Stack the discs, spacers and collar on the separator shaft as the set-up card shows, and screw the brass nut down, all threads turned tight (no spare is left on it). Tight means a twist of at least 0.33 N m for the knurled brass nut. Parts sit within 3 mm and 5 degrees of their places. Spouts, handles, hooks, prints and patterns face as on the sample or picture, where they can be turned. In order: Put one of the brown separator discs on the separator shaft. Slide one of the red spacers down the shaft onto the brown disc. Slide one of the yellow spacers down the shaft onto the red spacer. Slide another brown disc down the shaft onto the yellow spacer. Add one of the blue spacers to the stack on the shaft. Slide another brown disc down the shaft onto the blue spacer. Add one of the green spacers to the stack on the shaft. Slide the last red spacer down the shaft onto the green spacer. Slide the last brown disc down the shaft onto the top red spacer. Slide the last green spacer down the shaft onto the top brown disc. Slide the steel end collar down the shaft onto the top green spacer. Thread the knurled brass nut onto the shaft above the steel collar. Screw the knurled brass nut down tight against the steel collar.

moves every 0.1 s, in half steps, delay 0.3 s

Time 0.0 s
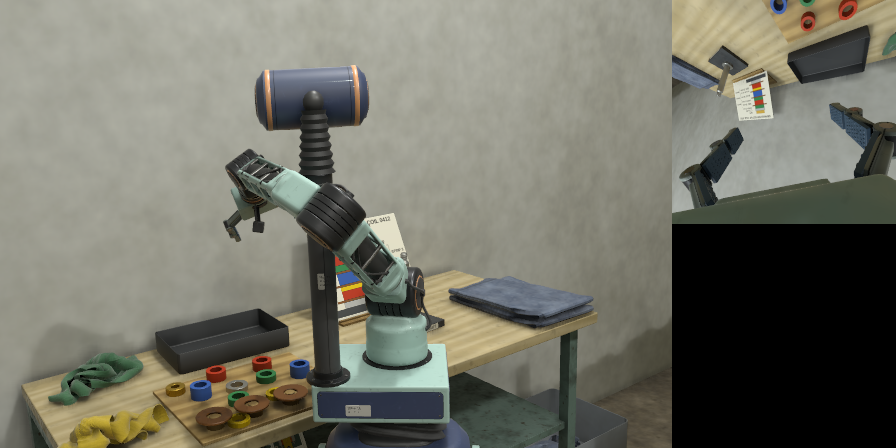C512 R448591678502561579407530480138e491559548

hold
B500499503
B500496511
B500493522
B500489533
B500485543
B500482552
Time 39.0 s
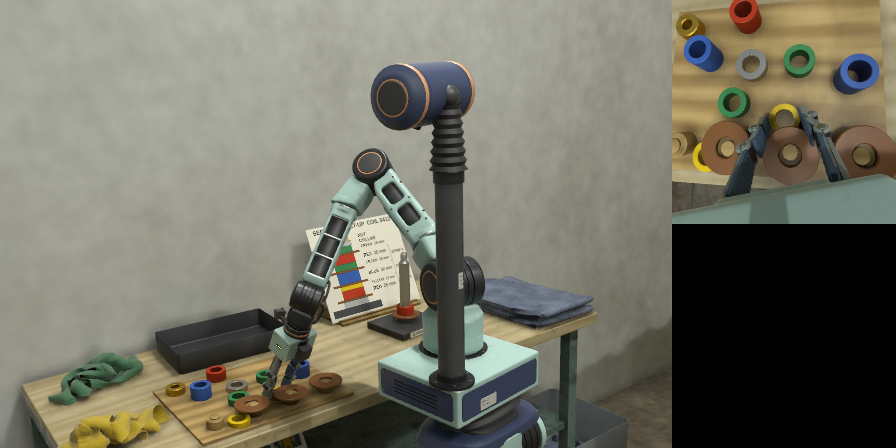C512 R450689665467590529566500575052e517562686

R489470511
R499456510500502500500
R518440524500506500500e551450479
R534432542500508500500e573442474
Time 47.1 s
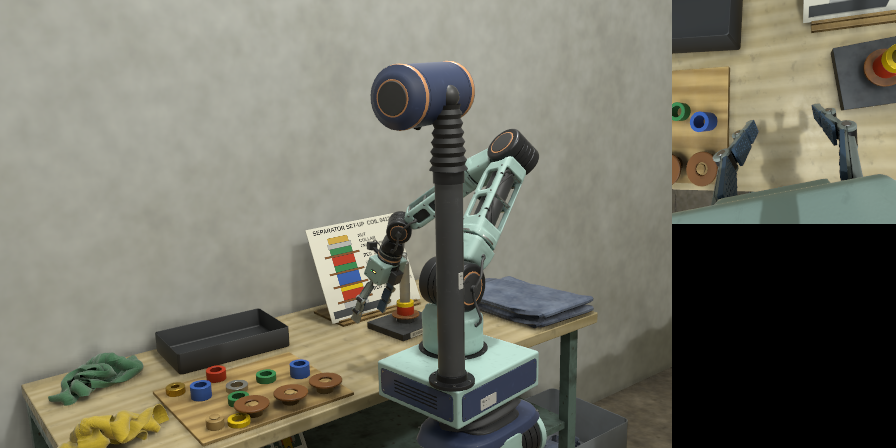C512 R509665724469590529568500573095e597553671

R428508422500478500500
R428508422500478500500
R428508422499478502500e448504531
R430510421499478502500e447510533
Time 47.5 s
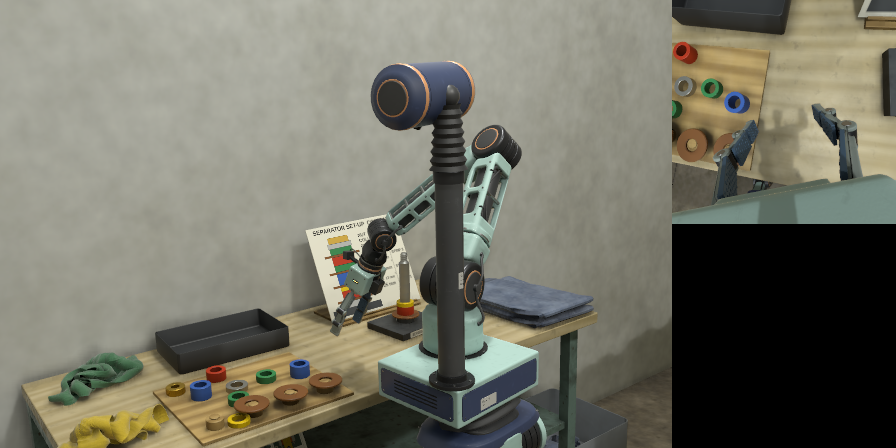C512 R493666707465590524555500584095e588551675

R430510421499478502500e439510533
R430510421499478502500e435512532
R430510421499476502500e431516533
R430512421499476502500e427518532
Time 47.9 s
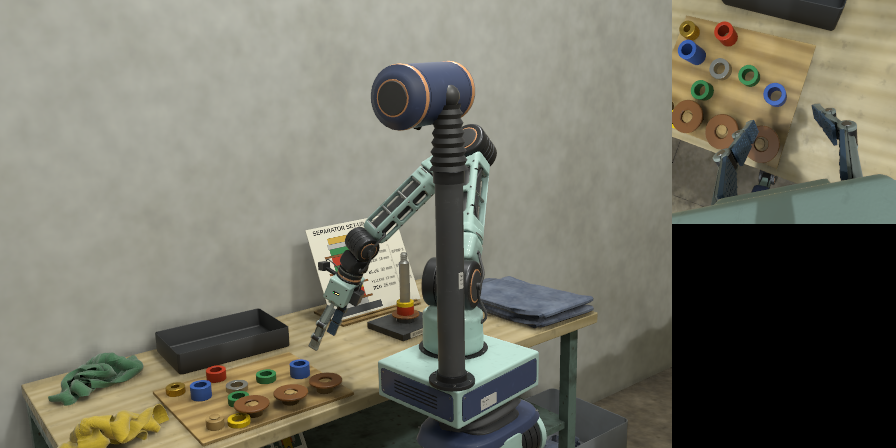C512 R478668690461590518540499591095e575550681

R431512419499478502500e422522528
R433512419499478504500e421526524
R433512419499478504500e419528521
R435516420499476504500e414532518
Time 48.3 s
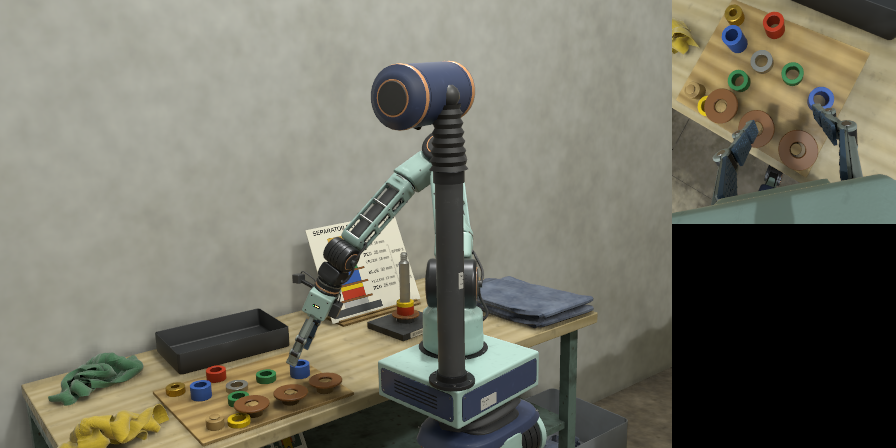C512 R462671672458590511524500597095e560553688

R437520420499476504500e416534512
R442520430499478504500e423536508
R457522451501480502500e442534507
R474520472499486502500
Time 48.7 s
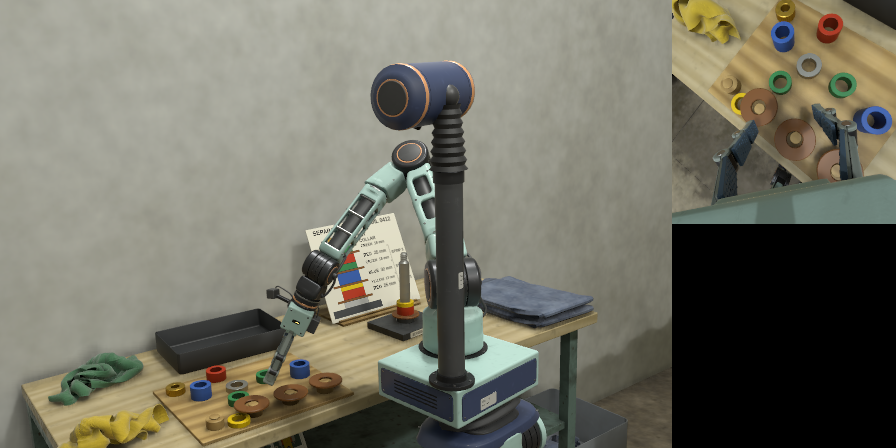C512 R448674654454589503507500600095e541559692

R489510489
R499502498499498502500
R500500500
hold
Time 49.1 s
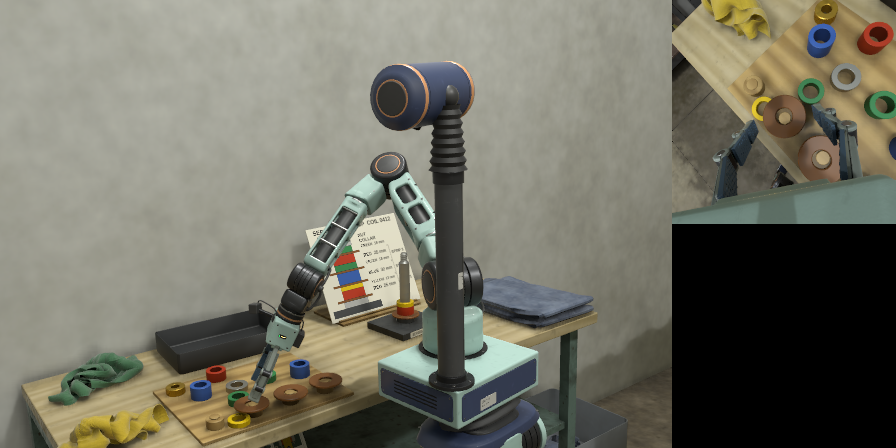C512 R440679644453588497495500600095e527566694

R498504499
R496516501
R491528502
R489532501
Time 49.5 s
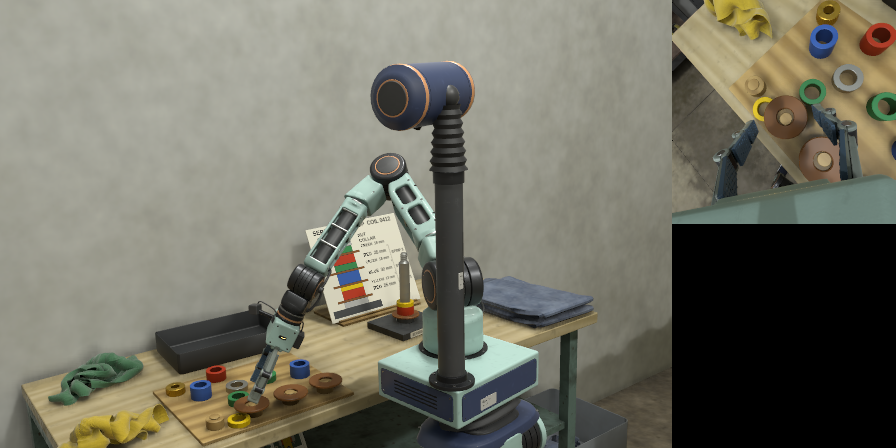C512 R440679644453588497494500600095e527567694

R490528499e482530512
R492518498e487524509
R496512501e493512504
Re498504501
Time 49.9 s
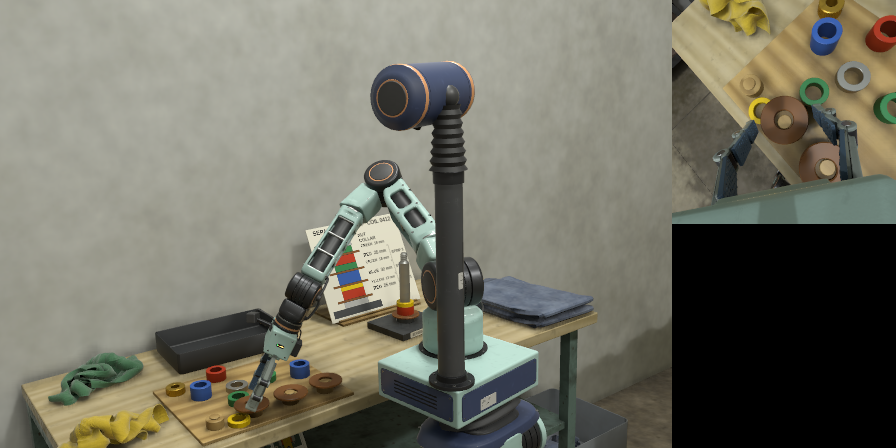C512 R438685644453588497494500600095e523571695

R500500500
R500498500500500500479
hold
R500500500
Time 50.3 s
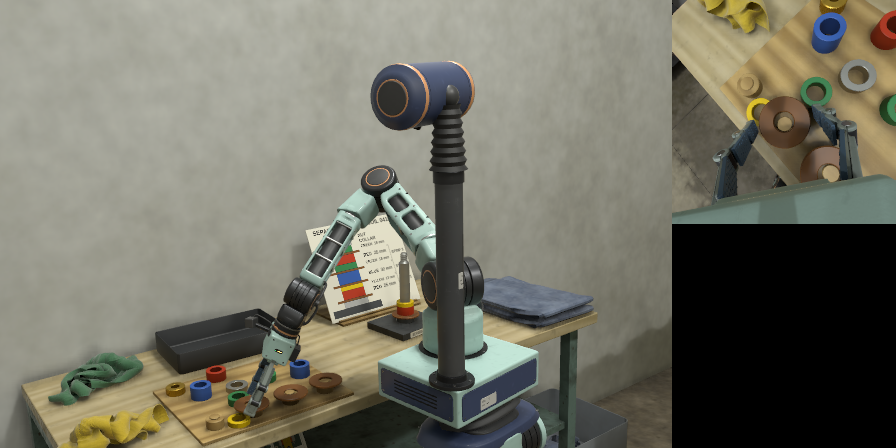C512 R437687644453588497494500600095e521575697

hold
hold
hold
hold
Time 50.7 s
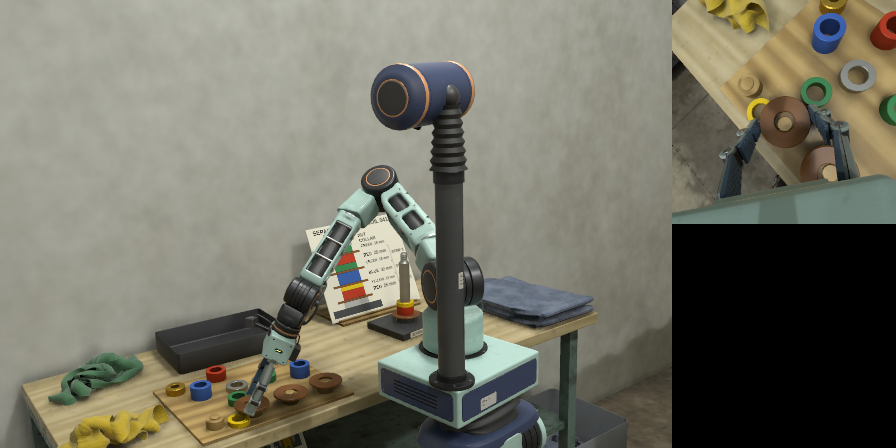C512 R437687644453588497494500600083e522574697

hold
R500482500
R503462505500502500500e518464486
R517442521500508500500e544446483
R535434541500514500500e570436480
R549436557500516500500e589436479
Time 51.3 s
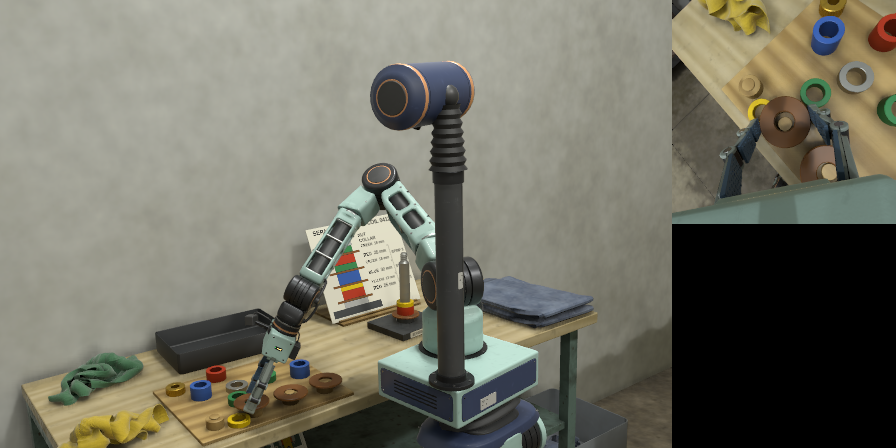C512 R437684644453588497494500600083e522573696

R557446565500518500500e598444477
R561454573500518500500e601452474
R564458576501518498500e604460470
R564460576501518498500e602470468
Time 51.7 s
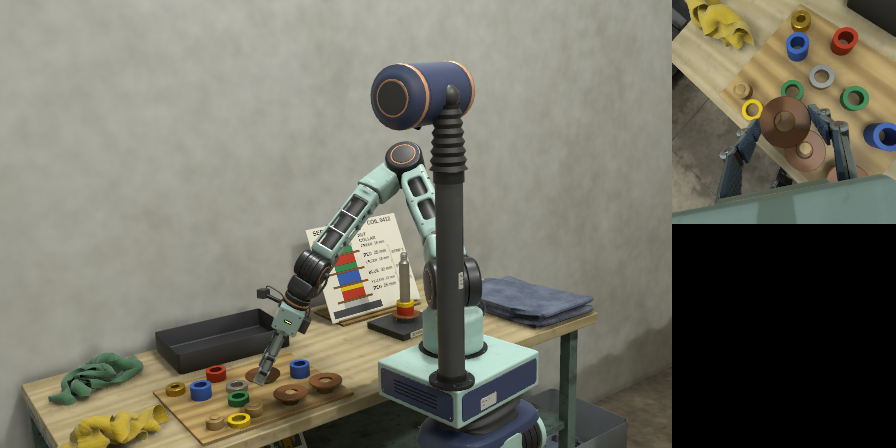C512 R445670654453588502505500600083e536560692

R564462578500518500500e600480469
R564462578500516500500e599492471
R564464578500516500500e596504475
R565466580500518500500
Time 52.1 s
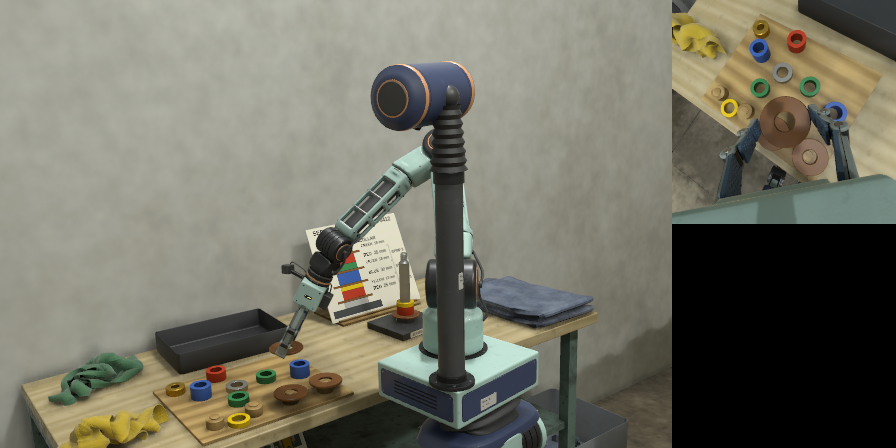C512 R459661671454588509518500598083e559551686

R565466580500518500500
R566468578501518498500
R566468578501518498500
R565470580500518500500
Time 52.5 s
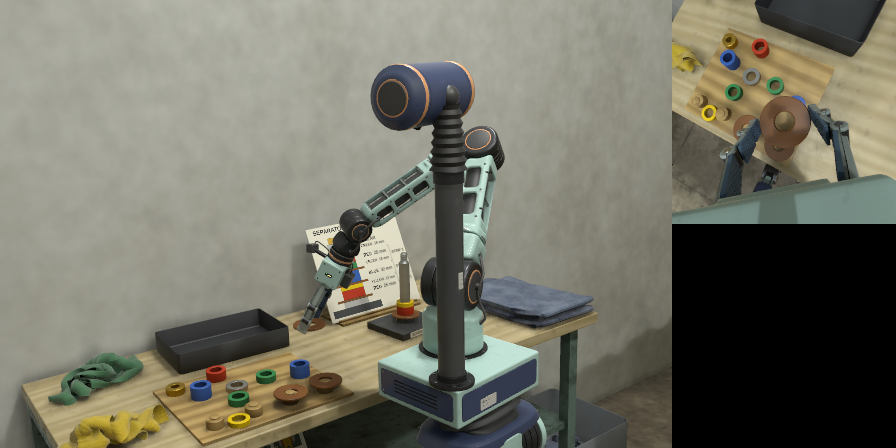C512 R473653688455588514531501595083e581552680

R565470580500516500500
R565470580502516499500
R563470580502518499500
R563470580500518500500
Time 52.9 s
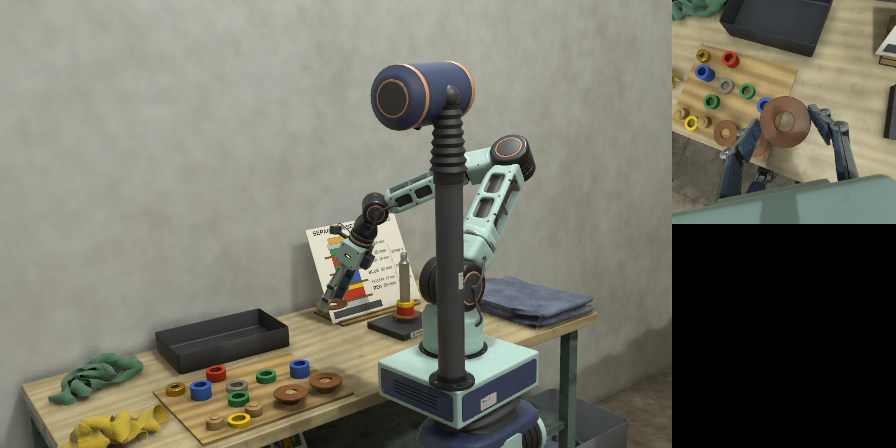C512 R488646706457588519543501590083e598557675

R567472583500518500500e526510480
R567472581501518498500
R565472580502518499500
R565472582502518499500
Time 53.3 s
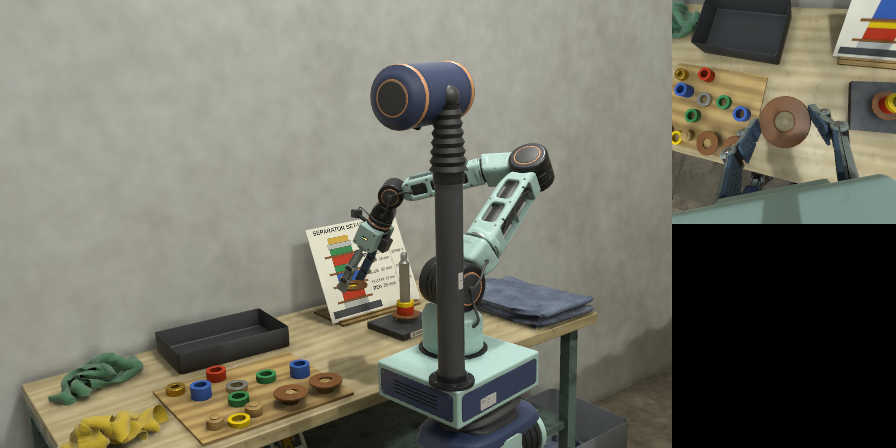C512 R502640723460588524554501584083e608562671

R567474583502518501500
R565478582500518500500
R564480586501518498500
R559486587502518499500e496518522
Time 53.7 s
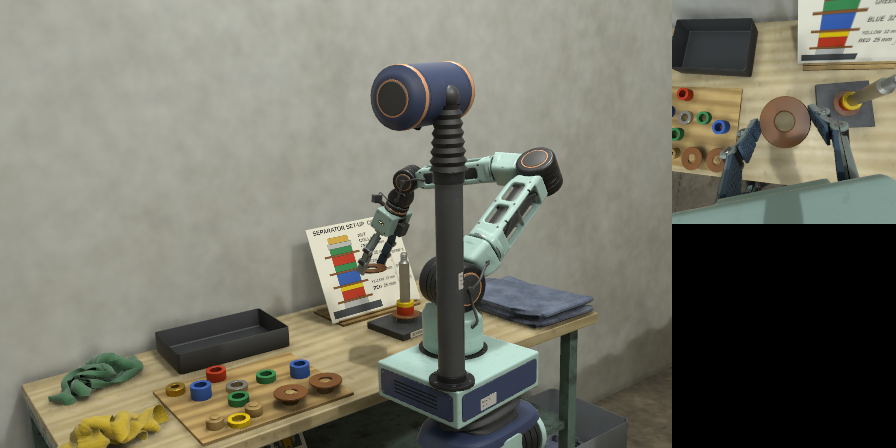C512 R516633741464588530564500577083e612564668

R556490590502518499500e499534533
R554496591502520501500e497542541
R550504588502520501500e493542542
R537512568502516499500
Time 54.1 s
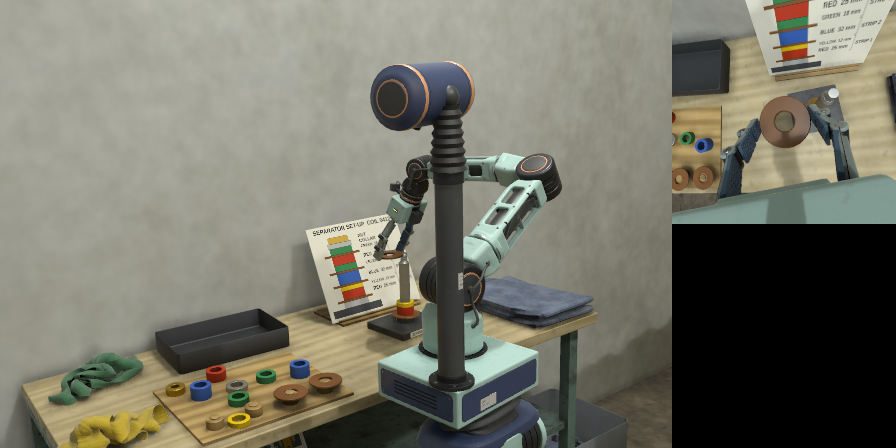C512 R530630760468589534574501567083e613568672

R523514546502514499500
R508508523
hold
hold
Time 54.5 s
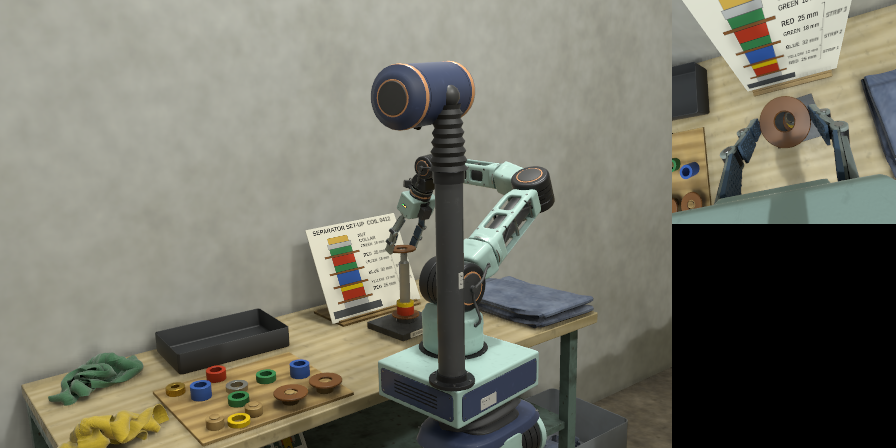C512 R539631777473589538582501557083e611577680

hold
hold
R502510499
R504522499
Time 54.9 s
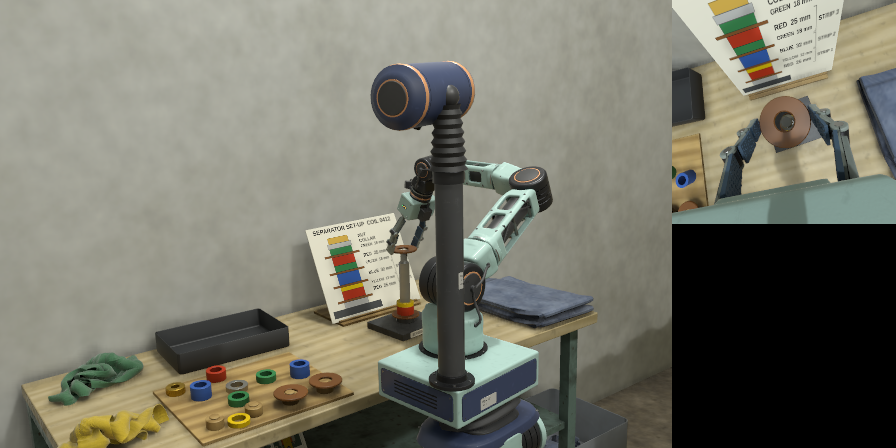C512 R540632779474588539583500555083e610577681

R504530499
R501530498499500502500
R498530499
R500532500
R500540500
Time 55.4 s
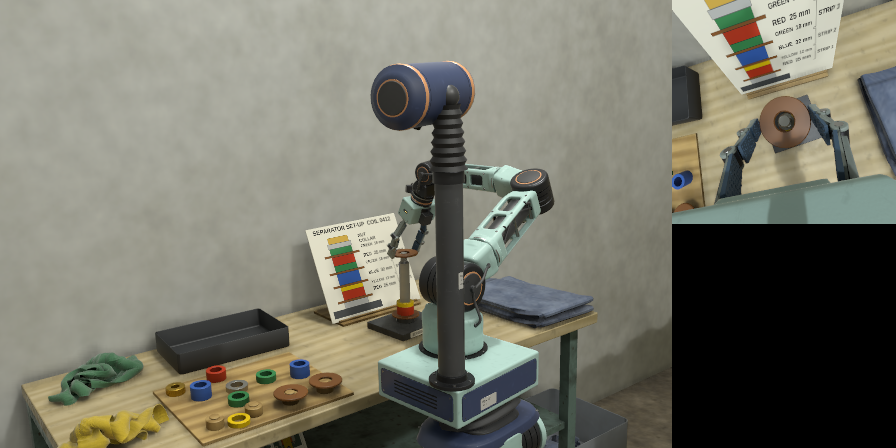C512 R541636779474588539583500555083e611579681

R501550498
R501562498
R501568498
R499572498
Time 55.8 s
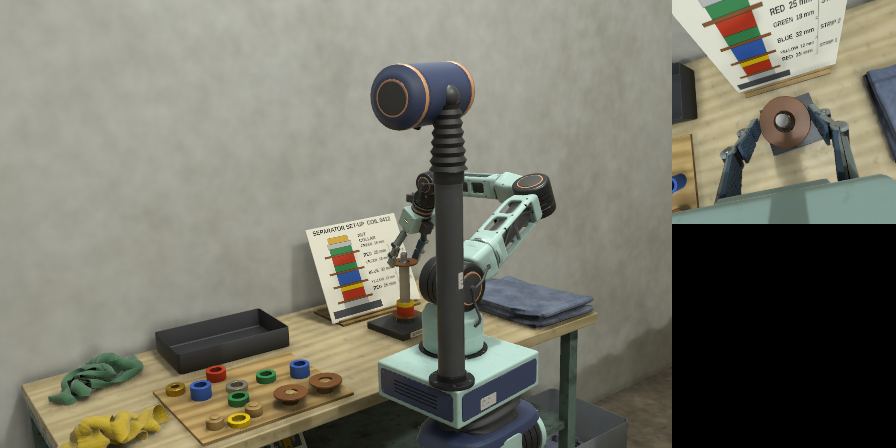C512 R540644779473588539583501555083e613582681

R501574498
R501570498500500500500
R499562498e504530507
R499544498e502526507
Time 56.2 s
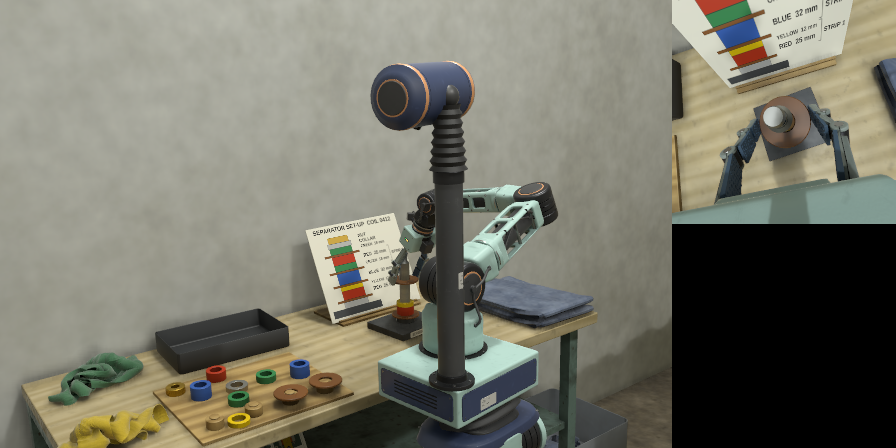C512 R540658779473588539583501555083e614587683

R499524498
hold
R501502498
hold
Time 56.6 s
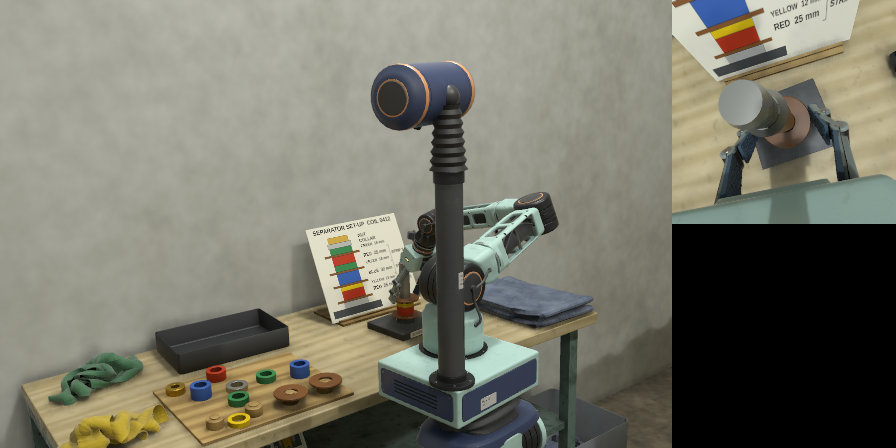C512 R540671779473588540583500555083e615593685

hold
R500500500500500500500
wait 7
R500500500500500500514
R501502498
hold
R501500498
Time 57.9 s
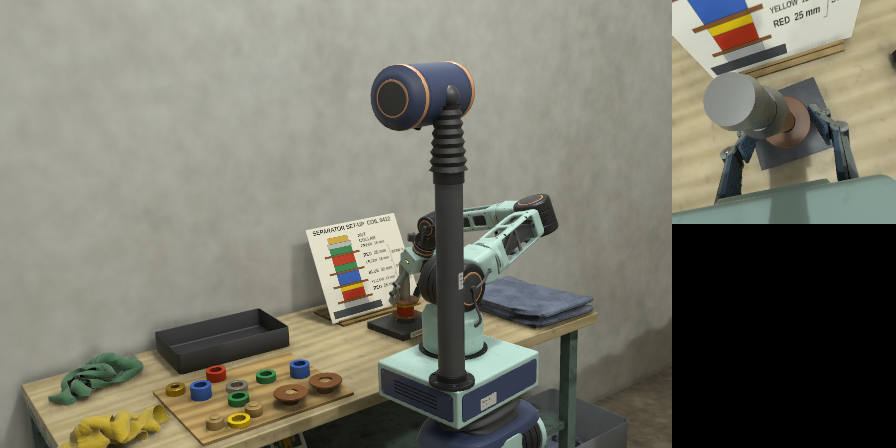C512 R540672779473588540583500555083e615594685

hold
hold
R501494498
R503476488
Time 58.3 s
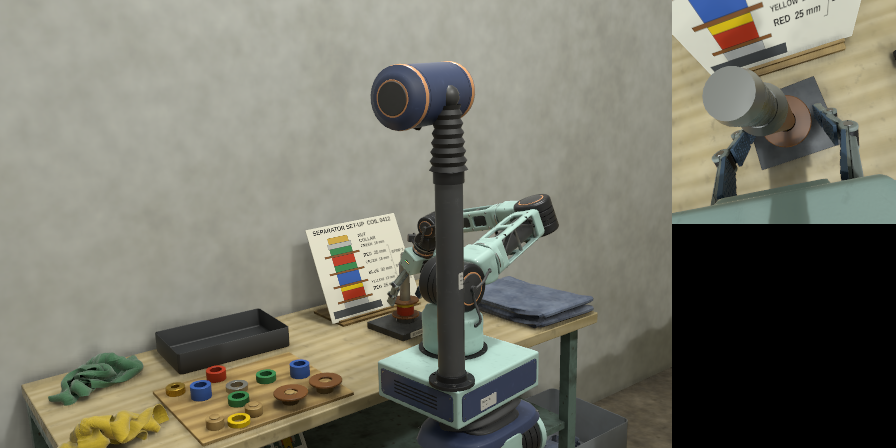C512 R540673779473588540583500555097e615594685

R505456472
R502444447
R492444423498502499500
R471452415
R455462421500498500500e502458469
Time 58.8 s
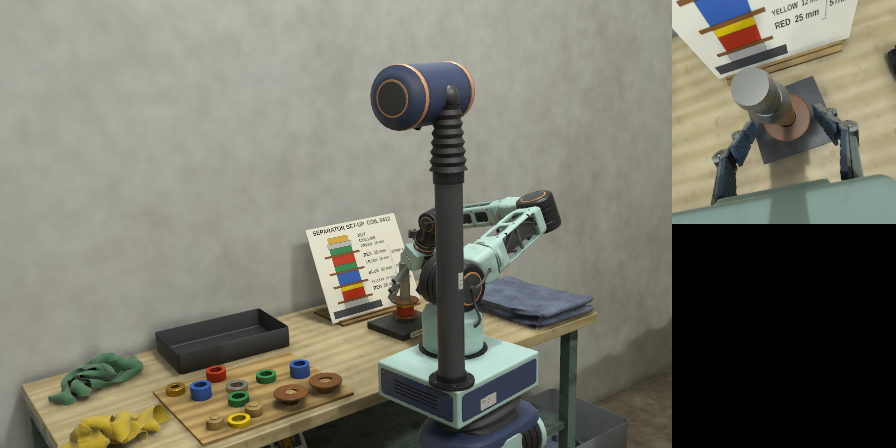C512 R541668776473588540583500555097e616590682

R459470439e499472481
R474476460
R487488480
hold
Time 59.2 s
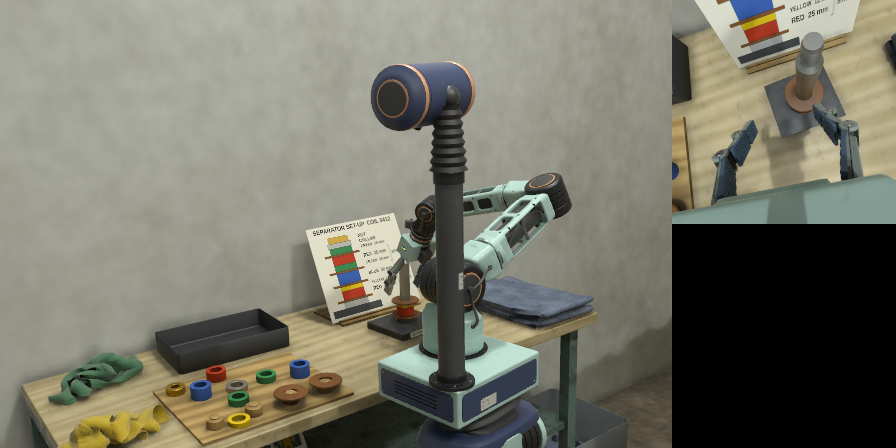C512 R536657759474588540584500555097e619579673

hold
hold
hold
R496502501
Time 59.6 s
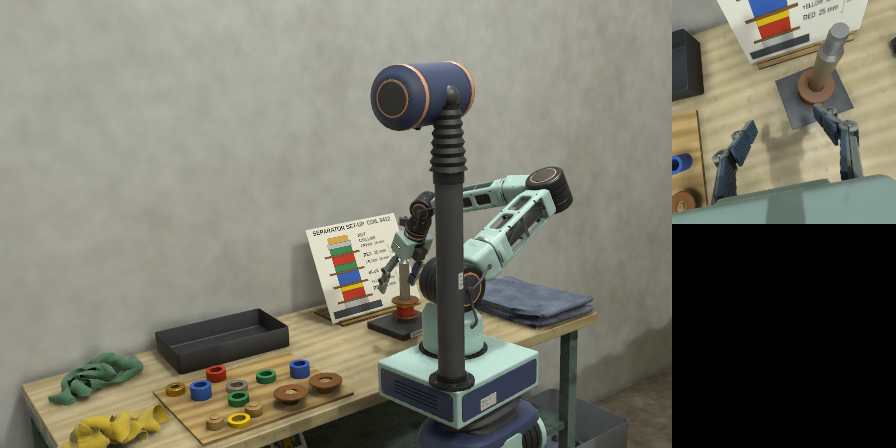C512 R533654753474588540583500555097e618576671

R489506503
R480512505501502498500
R474518505503502497500
R466520503e468484525
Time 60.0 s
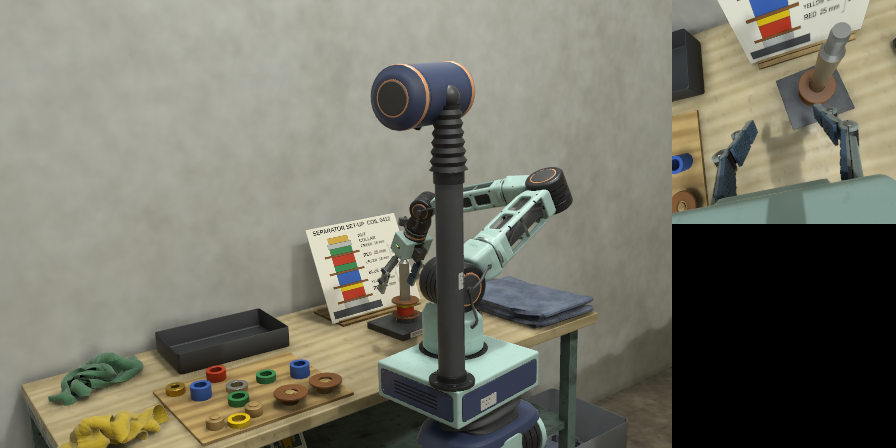C512 R532654753473588539583500555097e618576671

R460522503504500499500e462480527
R451526503505500497500e456480532
R444528501505500497500e447480535
R438528500507500498500e440476536
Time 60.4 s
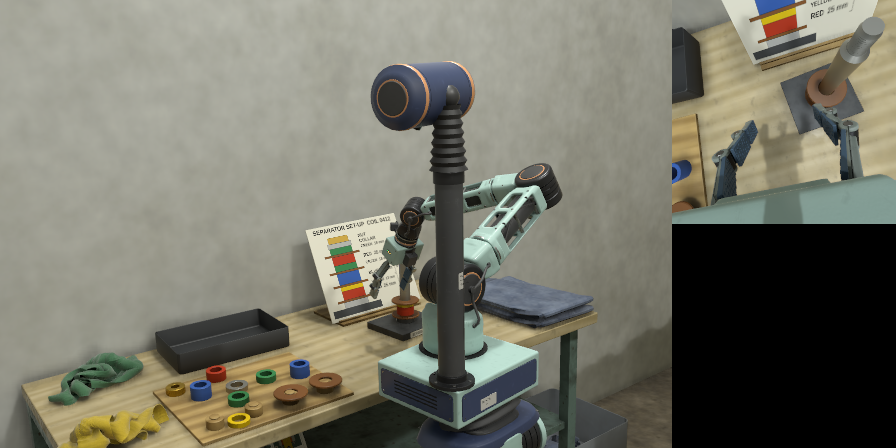C512 R526658754475588541584498554097e613574676

R435528495508498500500e435474532
R428528491508496502500e429472530
R423528485508494502500e422472528
R418526480507492504500e416470525
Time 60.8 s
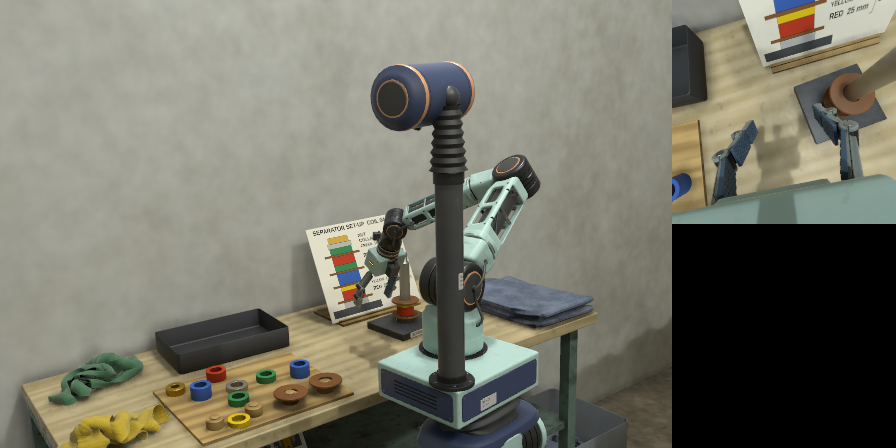C512 R513665754477586545584494554097e602570683

R417524471507490504500e412468517
R418522465505488505500e408468510
R418520459502488507500e406466501
R420518451500486506500e406466495
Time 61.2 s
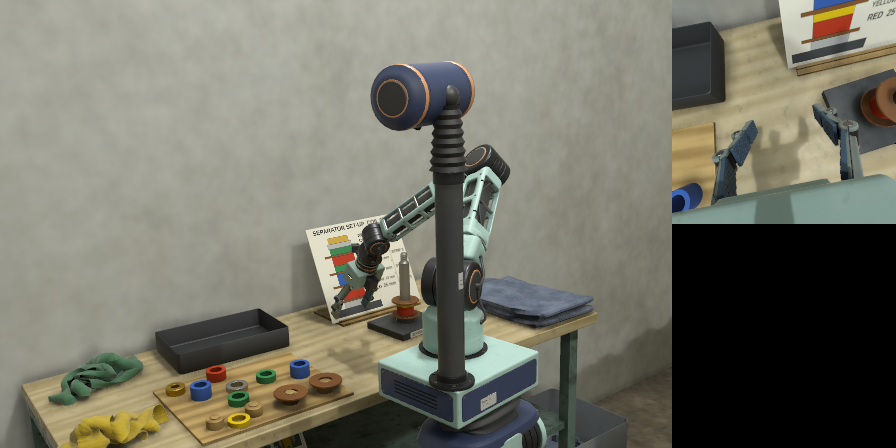C512 R496671751472583549581493558097e585564689

R425516442498484506500e406466487
R431512440496484505500e409464477
R437510435493486504500e411464469
R445508429491486504500e416466460
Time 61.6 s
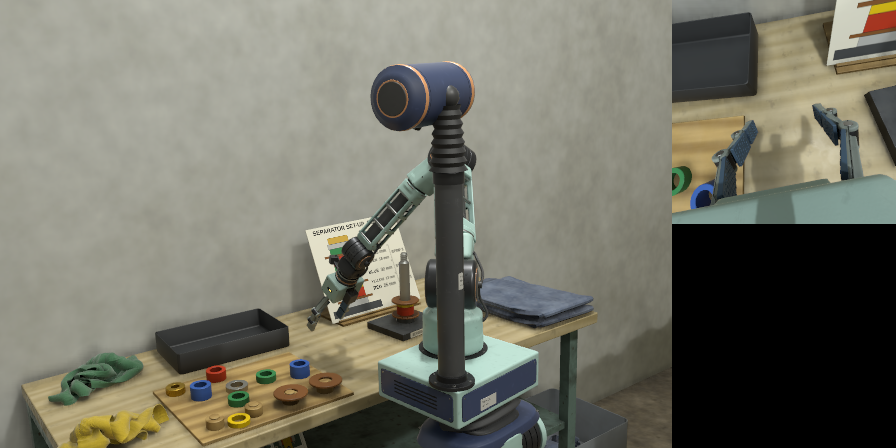C512 R478675741464581547575495566097e564557690

R455506430489488501500e423466454
R465502430488488499500e429468449
R473500432488490497500e436468445
R483496435489492493500e446472442
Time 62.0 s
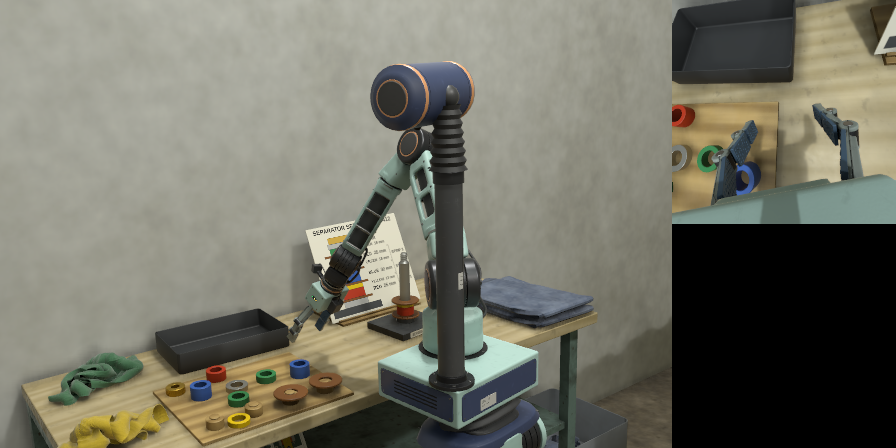C512 R465677726457582538567501574097e545549684

R490494439489494493500e454472440
R496490445490496491500
R503490451491498489500
R505488458492502490500
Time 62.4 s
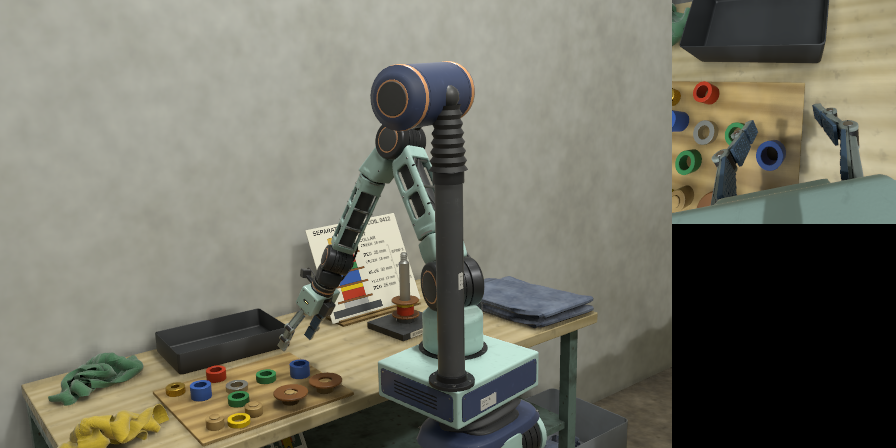C512 R460677711457586528562505579097e532543672

R508486463494502490500
R511484468496502491500e490482454
R514484473496504491500e497484460
R516484479498506491500
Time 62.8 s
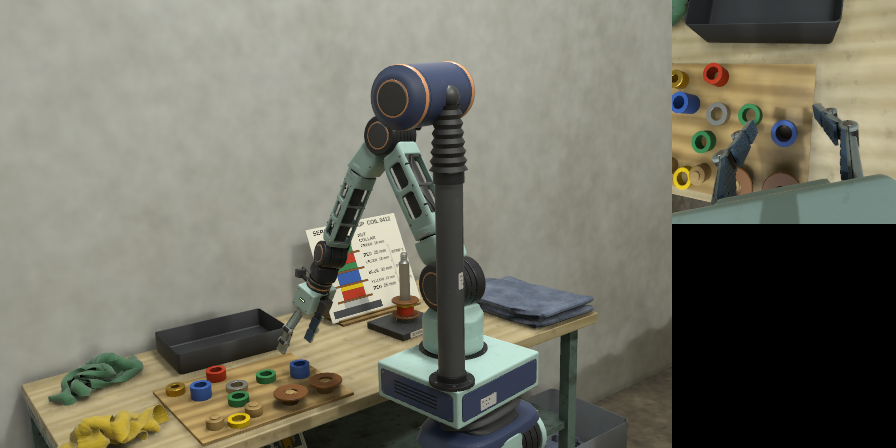C512 R460675701463590523561505579097e525538660

R513486483498504493500
R510486486500504494500
R511488489500504494500
R507490489499504496500e506494485
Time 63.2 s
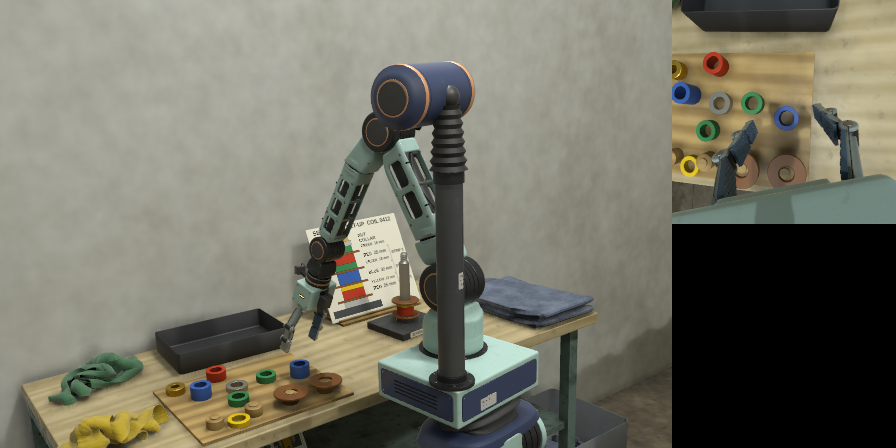C512 R463671695469593522564503577097e524534650

R508494494
R504496499501502498500
R502496499
hold
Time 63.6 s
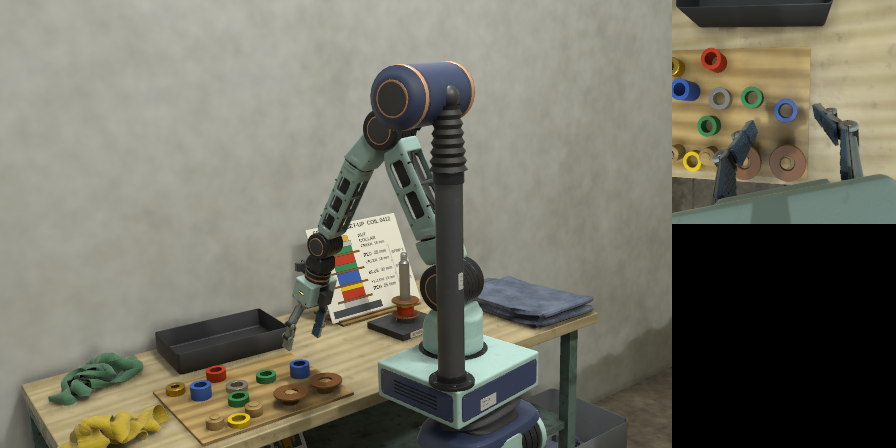C512 R465669692473594522566501575097e524532644

hold
hold
hold
R500500500500500500466
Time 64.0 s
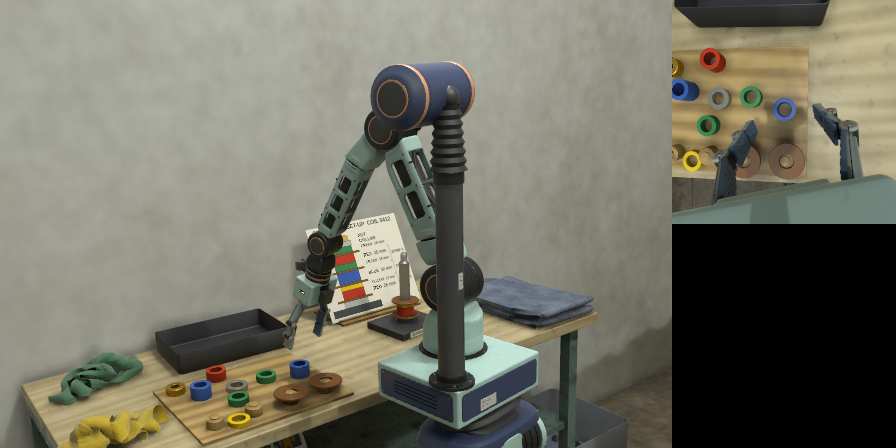C512 R466668692474594523566500575097e525532643

hold
hold
hold
hold
hold
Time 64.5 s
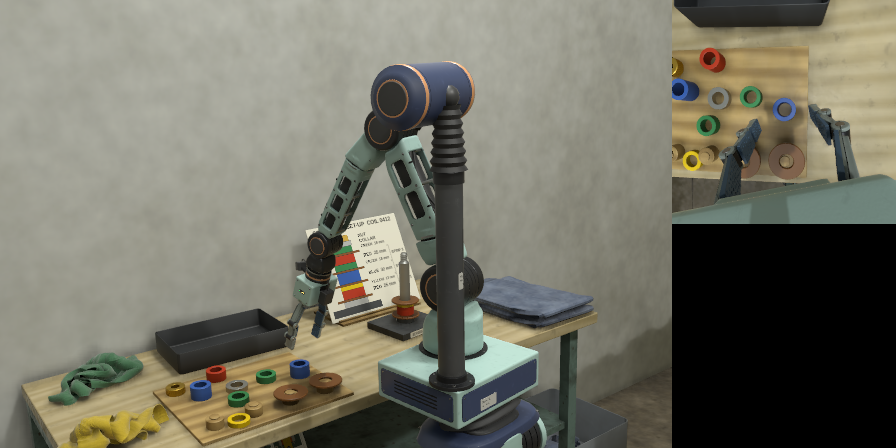C512 R466668692474594523566500575078e525532643

R498508499
R495530503
R490548506
R490554508
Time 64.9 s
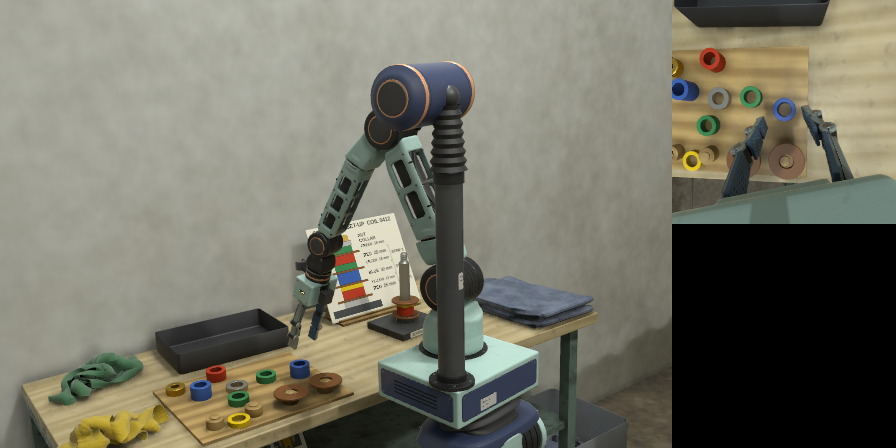C512 R466668692474594523566500575063e525532643

R492552508
R492552508500500500500
R492548506
R495538505
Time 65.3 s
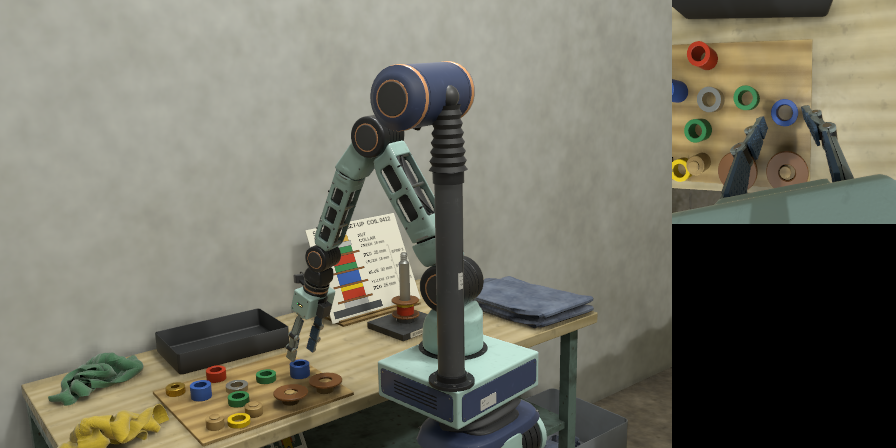C512 R464678693474594523566500575063e518536648

R497524503
hold
R500502500
R500500500500500500479
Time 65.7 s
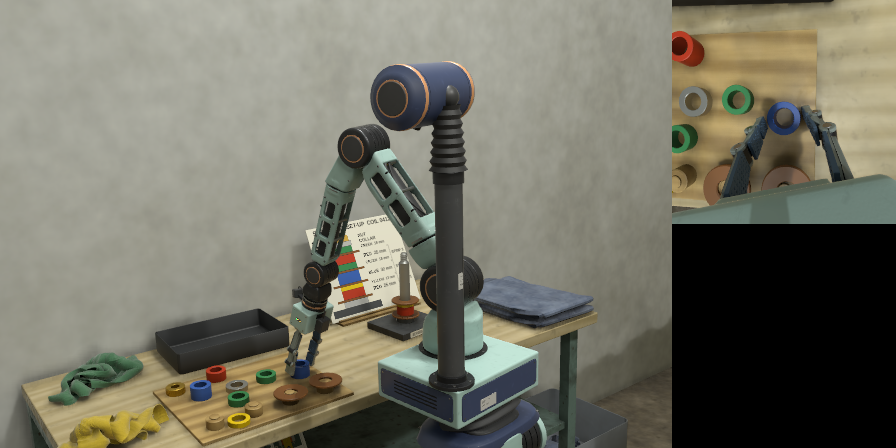C512 R463688695475594523566500575063e510542654

hold
hold
hold
hold
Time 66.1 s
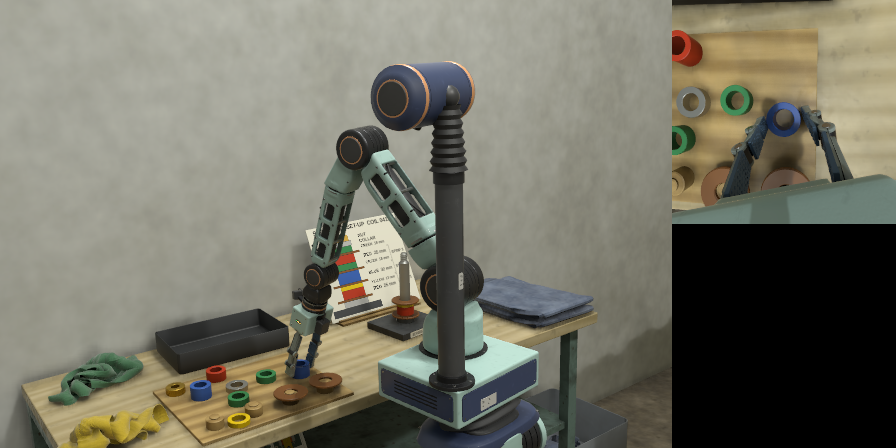C512 R463688695474594523566500575057e509543655

hold
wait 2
R500482500
R503460503
R515440514500504500500
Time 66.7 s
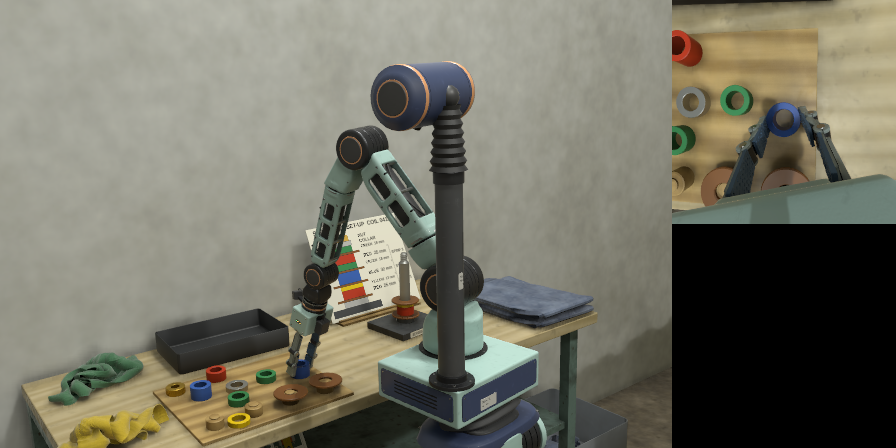C512 R463688695475594523566500575051e509543655

R528428528500510500500
R540428542498512499500
R551434555500514500500
R559438564500514500500
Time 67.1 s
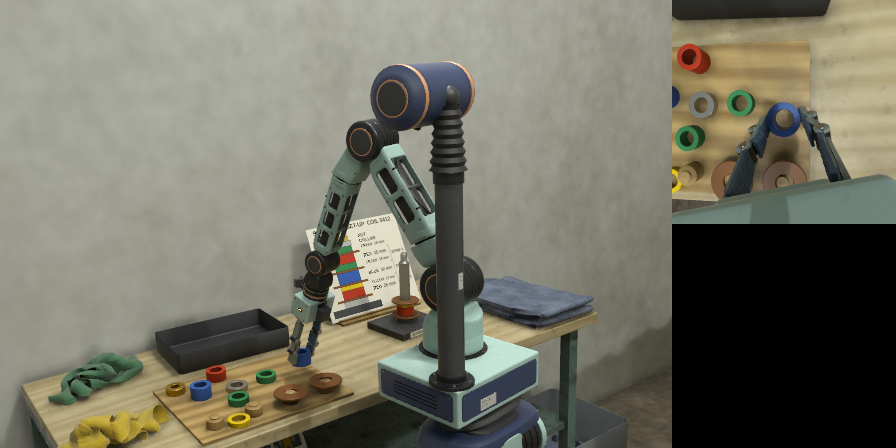C512 R465678697475594523568500573051e515538652

R561442564501514498500
R561446564501514498500
R563448567500514500500
R564450567500514500500
